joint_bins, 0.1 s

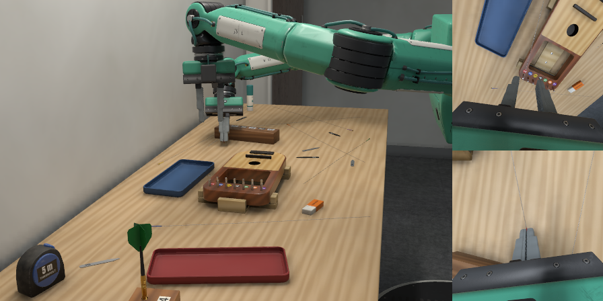R joints 86 17 -91 61 -68 71 -60, 721 -3 22, -8 47 -88, 99 17 0, 1. L joints 104 49 -93 82 94 -104 -45, 653 380 183, -4 11 -99, -97 -23 1, 30. Torso joints 507. Base. Camera 340 1514 462, 23 -93 -29, -97 -23 -2

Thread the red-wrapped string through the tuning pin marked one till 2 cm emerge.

128 128 128 128 128 128 128 0 126 129 128 129 127 131 124 69 128 128 128 128
